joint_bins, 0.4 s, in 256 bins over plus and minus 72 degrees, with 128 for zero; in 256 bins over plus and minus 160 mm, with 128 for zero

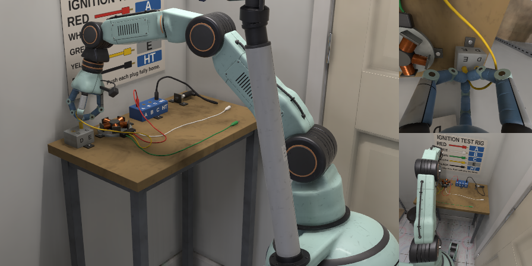R joints -12 28 62 11 68 -60, 612 180 863, 10 25 -96, 35 90 27, 2, tips 0 -5 130, 9 5 132, -9 5 132. Torso joints 52. Base. Camera -608 1129 1480, 58 -71 -40, -77 -64 1

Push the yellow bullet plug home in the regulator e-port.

128 126 129 129 128 128 27 128 116 130 139 134 130 117 134 130 128 128 128 128
